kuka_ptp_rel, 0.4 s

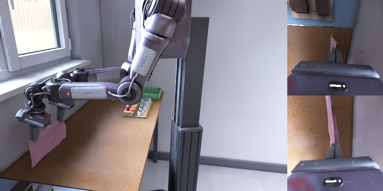R joints 10 2 -27 85 8 -82 -51, 518 -79 161, 22 -3 -98, 92 -33 22, 2. L joints 18 -6 -13 72 11 -78 74, 582 99 161, 22 -5 -97, 91 -34 22, 2. Torso joints 938. Base. Camera 249 903 606, -14 -93 -33, -99 15 1

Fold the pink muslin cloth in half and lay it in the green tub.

R: PTP_REL {A1 -5.02, A2 4.30, A3 -3.90, A4 9.85, A5 2.61, A6 1.09, A7 2.69}
R: GRIP(3.0)
L: PTP_REL {A1 -5.78, A2 2.30, A3 -2.61, A4 10.21, A5 1.37, A6 -0.77, A7 -0.18}
L: GRIP(3.0)
